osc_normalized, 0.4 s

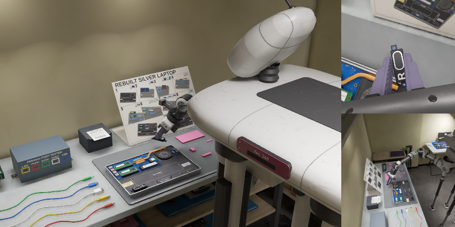R 872 -153 72, 51 26 -82, 46 -89 0, 18. Base. Camera -446 740 962, 73 -53 -44, -59 -81 0

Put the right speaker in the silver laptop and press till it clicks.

[-0.190, 0.012, 0.053, -0.003, 0.008, -0.452, 0.99, 0.000, 0.000, 0.000]
